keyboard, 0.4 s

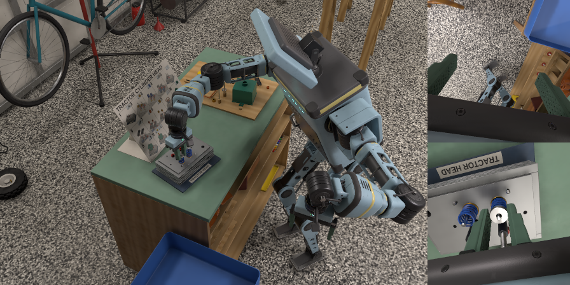R -183 1275 1219, 0 100 -1, -65 -1 -76, 24. L 264 1141 755, 0 100 0, -91 0 41, 110. Base. Camera 1399, -3 70 71, 100 4 0

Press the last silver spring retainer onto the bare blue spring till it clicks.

R> r1 z15
